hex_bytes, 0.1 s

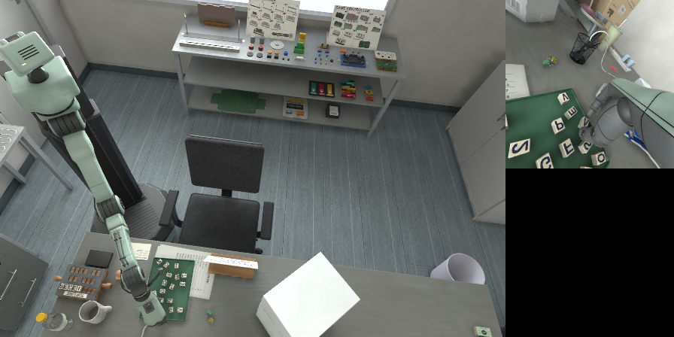R -322 1466 195, 0 100 0, 50 0 -86, 14, tips 20 33 149, 20 80 150, 8 52 90, -13 48 79. Base. Camera 1500, 4 84 55, 100 -5 0

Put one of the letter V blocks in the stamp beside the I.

7FE7FB805800800800DF2800800800800800800800800800800800800800800800
